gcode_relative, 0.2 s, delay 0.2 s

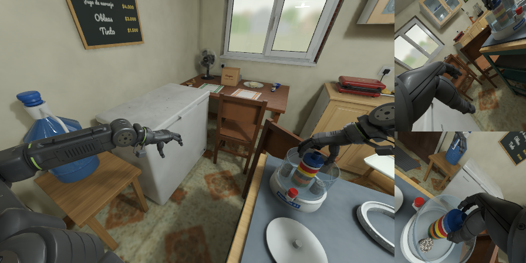R 631 -124 196, 0 0 -100, 8 100 0, 59, tips 12 4 104, 20 75 106, 5 75 105, -8 34 55, -18 33 50. L 457 350 159, 28 -12 -95, -87 39 -30, 72, tips 12 3 104, 20 -81 105, 5 -82 105, -9 -34 55, -18 -33 50. Base. Head 30 35. Camera 130 45 558, 71 40 -58, 50 -87 0

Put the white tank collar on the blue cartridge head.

T1 G91 G1 X0.9 Y-0.1 Z-0.7 A0.0 B0.1 C-11.4 S49.8
T1 M100 (thumb) 0.3 -4.3 0.0
T1 M100 (index) 0.0 -3.3 0.0
T1 M100 (middle) 0.0 -4.2 0.0
